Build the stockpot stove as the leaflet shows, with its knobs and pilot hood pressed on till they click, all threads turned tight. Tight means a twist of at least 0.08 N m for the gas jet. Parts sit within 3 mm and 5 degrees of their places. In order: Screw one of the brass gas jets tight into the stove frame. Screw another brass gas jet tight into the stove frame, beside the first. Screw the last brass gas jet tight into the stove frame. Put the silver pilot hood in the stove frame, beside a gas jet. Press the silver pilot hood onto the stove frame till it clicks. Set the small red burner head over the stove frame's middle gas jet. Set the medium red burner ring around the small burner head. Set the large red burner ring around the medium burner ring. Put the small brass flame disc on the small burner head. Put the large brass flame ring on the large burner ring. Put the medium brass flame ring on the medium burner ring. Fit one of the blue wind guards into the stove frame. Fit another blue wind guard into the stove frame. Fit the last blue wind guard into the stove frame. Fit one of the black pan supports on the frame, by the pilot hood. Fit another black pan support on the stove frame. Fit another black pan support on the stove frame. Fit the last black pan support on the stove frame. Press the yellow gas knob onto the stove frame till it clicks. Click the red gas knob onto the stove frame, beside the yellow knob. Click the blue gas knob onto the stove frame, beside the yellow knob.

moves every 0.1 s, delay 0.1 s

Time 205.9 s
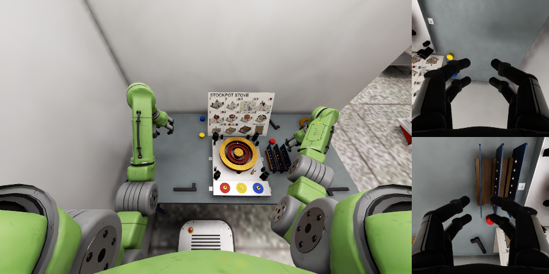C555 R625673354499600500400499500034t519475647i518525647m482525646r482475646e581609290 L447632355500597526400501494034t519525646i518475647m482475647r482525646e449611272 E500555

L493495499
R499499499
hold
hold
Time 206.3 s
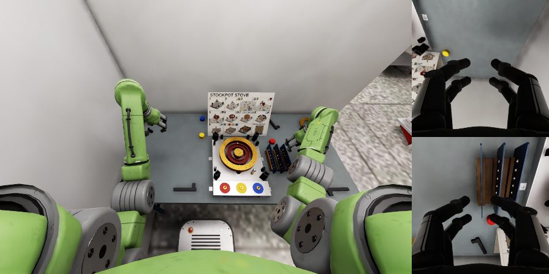C555 R625674354500600500400500500034t519475647i518525647m482525646r482475646e581609290 L442629354499596527400501493034t519525646i518475647m482475647r482525646e448610272 E500555

hold
R498498499
R497498498 L498500498
hold
hold
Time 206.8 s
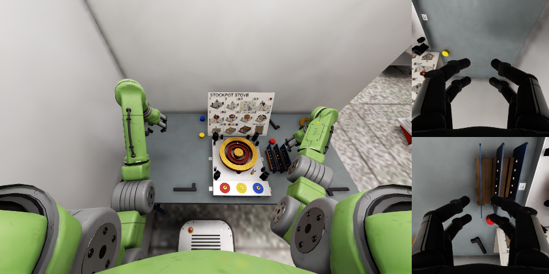C556 R624673353500600500400500500034t519475647i518525647m482525646r482475646e580609289 L442629354498596527400500493034t519525646i518475647m482475647r482525646e448610272 E500555

hold
hold
B501499500
B505495500
B512488500
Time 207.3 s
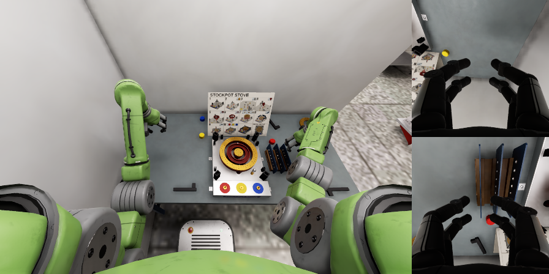C555 R624673353500600500400500500034t519475647i518525647m482525646r482475646e580609289 L442629354498596527400500493034t519525646i518475647m482475647r482525646e448610272 E500555

B520481500
B527474500
B534468499
B540462499
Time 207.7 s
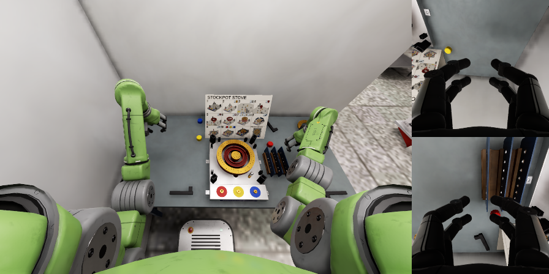C555 R625673354501600501400501500034t519475647i518525647m482525646r482475646e582609291 L442629355499596528400501493034t519525646i518475647m482475647r482525646e449610274 E500555

B544457499
B547454500
R500499499 B550452500
B551451499
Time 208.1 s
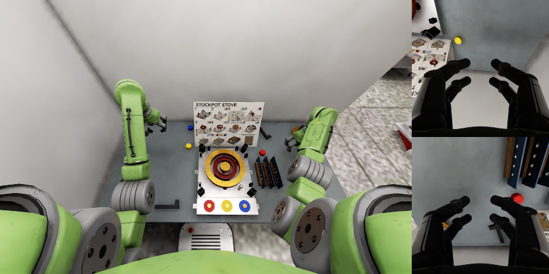C555 R624673354500600500400500500034t519475647i518525647m482525646r482475646e581609290 L442629355498596527400500493034t519525646i518475647m482475647r482525646e448610272 E500555

B551450499
B550451499
B549453500
B546457499
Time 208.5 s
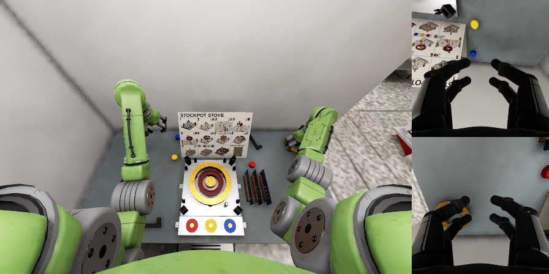C556 R624673354500600500400500500034t519475647i518525647m482525646r482475646e580609289 L442629354498596527400500493034t519525646i518475647m482475647r482525646e448610272 E500555

B542461500
B536465500
B530470500
B523477499
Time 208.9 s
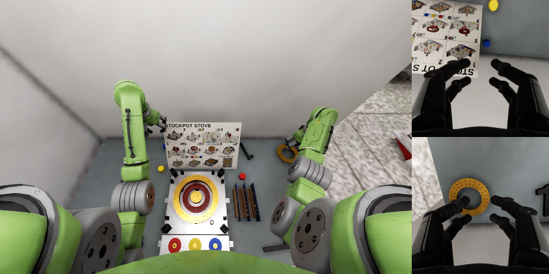C556 R624674353500600500400500500034t519475647i518525647m482525646r482475646e579609288 L441629354498596527400500493034t519525646i518475647m482475647r482525646e447610271 E500555

B517484499
B509492500
hold
hold
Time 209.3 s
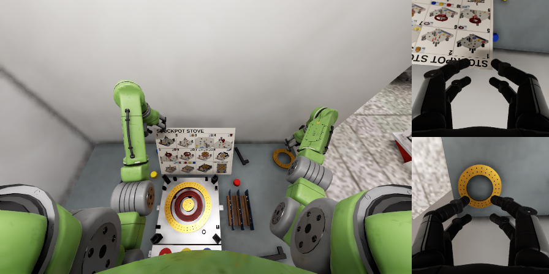C556 R623674353500600500400500500034t519475647i518525647m482525646r482475646e579609288 L441629353498596527400500493034t519525646i518475647m482475647r482525646e446610271 E500555

hold
hold
hold
hold
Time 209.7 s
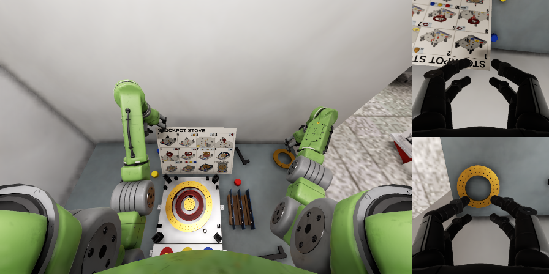C555 R624673354500600500400500500034t519475647i518525647m482525646r482475646e581609290 L442629354499596528400501493034t519525646i518475647m482475647r482525646e448610272 E500555

hold
hold
hold
hold
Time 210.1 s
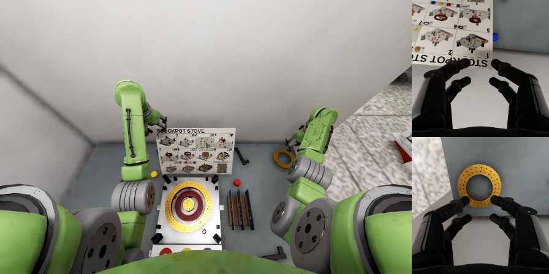C556 R624674353500600500400500500034t519475647i518525647m482525646r482475646e580609289 L441629354498596527400500493034t519525646i518475647m482475647r482525646e447610272 E500555

R500514498t500497500i500503500m500503500r500497500
R503531499t500492500i500508500m500509500r500491500
R504540499t500487500i500513500m500514500r500486500
R504535500t500484500i500517500m500517500r500483500
